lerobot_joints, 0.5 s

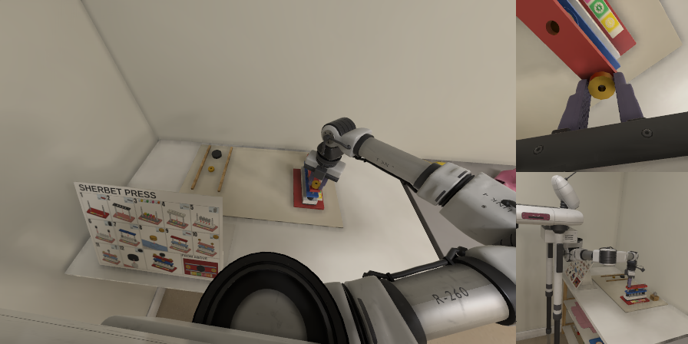R joints 79 102 -95 118 -81 80 64, 646 -149 948, 1 0 -100, -44 -90 -1, 28. Torso joints 674. Base. Head 7 50. Camera 246 9 1461, 64 8 -77, 12 -99 0
{"j1.pos": 79.1, "j2.pos": 102.0, "j3.pos": -94.6, "j4.pos": 117.9, "j5.pos": -81.5, "j6.pos": 79.9, "j7.pos": 64.0, "grip.pos": 26, "t1.pos": 673.7, "forward.pos": 0.0, "left.pos": 0.0, "turn_left.pos": 0.0, "pan.pos": 7.0, "tilt.pos": 49.9}

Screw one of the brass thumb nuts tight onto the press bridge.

{"j1.pos": 78.5, "j2.pos": 106.6, "j3.pos": -97.6, "j4.pos": 117.6, "j5.pos": -78.4, "j6.pos": 75.2, "j7.pos": 129.2, "grip.pos": 0, "t1.pos": 673.7, "forward.pos": -0.2, "left.pos": 0.1, "turn_left.pos": 0.0, "pan.pos": 7.0, "tilt.pos": 49.9}
